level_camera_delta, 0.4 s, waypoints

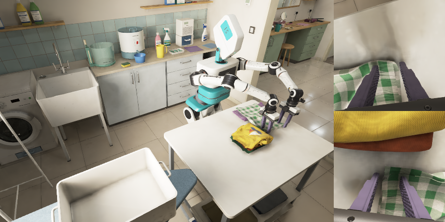R 695 933 1079, 11 99 4, -35 0 94, 45. L 839 935 1136, -9 100 -3, 36 0 -93, 44. Base. Camera 952, -1 57 82, 100 3 0

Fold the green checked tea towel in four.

R500505500500500500494 L500504500500500500494 B500500500
